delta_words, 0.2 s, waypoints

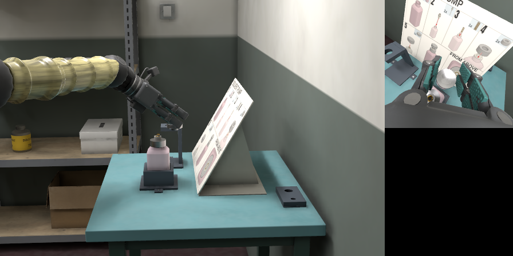R -53 349 1586, 72 62 32, 40 0 -91, 44. Base. Camera 553, 0 24 97, 100 1 0

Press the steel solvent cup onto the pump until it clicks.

R left 17 down 1 away 20 tipaway 0 close 10 B500500500
